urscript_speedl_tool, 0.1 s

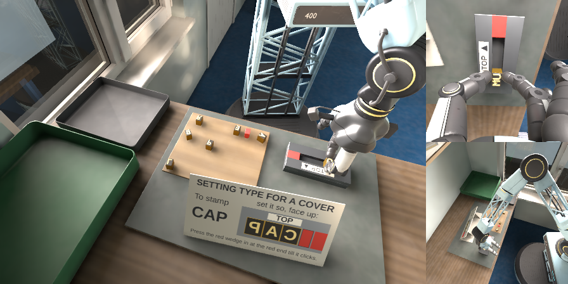R 302 503 320, 0 100 0, 33 0 95, 19, tips 0 -22 176, 30 105 170, 0 20 178, -30 105 171. Camera 568, 1 81 59, 100 -1 0

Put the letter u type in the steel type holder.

speedl(in_tool([0.000, 0.000, 0.000, 0.00, 0.00, 0.00]), a=5)
rq_move(221)
set_thumb([0.000, -0.011, 0.000])
set_index([0.000, 0.000, 0.000])
set_middle([0.000, 0.000, 0.000])
set_ring([0.000, 0.000, 0.000])
